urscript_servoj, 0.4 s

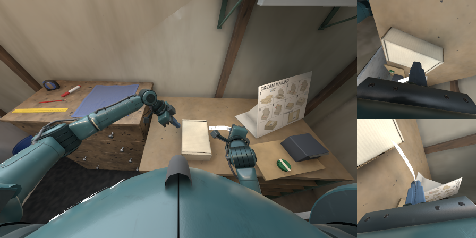R joints -16 1 -10 132 152 62 -63, 427 -246 158, 82 -27 -51, 49 -15 86, 0. L joints 56 26 -67 86 83 -67 -36, 479 5 136, -3 -57 -82, 99 7 -9, 0. Torso joints 480. Base. Head 0 49. Camera 107 0 606, 66 0 -75, 0 -100 0
servoj([-0.2856, 0.0212, -0.1682, 2.3020, 2.6458, 1.0806, -1.0935]) # right
rq_move(255) # right
servoj([0.9694, 0.4613, -1.1689, 1.5026, 1.4496, -1.1764, -0.6326]) # left
rq_move(255) # left
set_torso([0.480])
set_base([0.000, 0.000, 0.0000])
set_head([-0.0001, 0.8503])

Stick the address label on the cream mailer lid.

servoj([-0.1680, 0.0559, -0.3530, 2.1646, 2.7592, 1.0768, -1.1509]) # right
servoj([0.9504, 0.3095, -1.1233, 1.2192, 1.6255, -1.2113, -0.8476]) # left
rq_move(254) # left
set_base([0.000, 0.000, 0.0001])
